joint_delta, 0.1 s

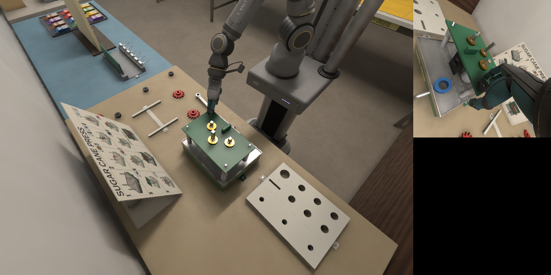R joints 34 13 13 130 -114 -25 76, 438 -53 174, 0 0 -100, 91 42 0, 31, tips 12 12 104, 14 74 105, 5 37 62. Torso joints 576. Base. Camera 804 285 718, -38 -40 -83, -71 70 -1

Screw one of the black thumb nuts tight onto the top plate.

R522523504469471491512496t500499500i499492500m500500500 B500500500
